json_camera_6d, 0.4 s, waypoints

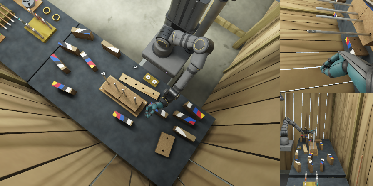R 49 128 1011, -30 66 -69, -87 10 48, 0, tips 12 39 103, 20 42 105, 4 42 105. Base. Camera 1296, 0 -19 -98
{"arm": {"position": [0.049, 0.128, 1.011], "rotation": [-0.380, -0.748, -0.543, -0.873, 0.097, 0.477], "gripper": 0.000, "thumb": [0.012, 0.039, 0.103], "index": [0.020, 0.042, 0.105], "middle": [0.004, 0.042, 0.105]}, "base": [0.000, 0.000, 0.000]}

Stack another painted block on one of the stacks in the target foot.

{"arm": {"position": [0.050, 0.131, 1.012], "rotation": [-0.379, -0.748, -0.545, -0.874, 0.095, 0.476], "gripper": 0.000, "thumb": [0.013, 0.039, 0.103], "index": [0.018, 0.042, 0.105], "middle": [0.003, 0.041, 0.104]}, "base": [0.023, 0.089, 0.003]}
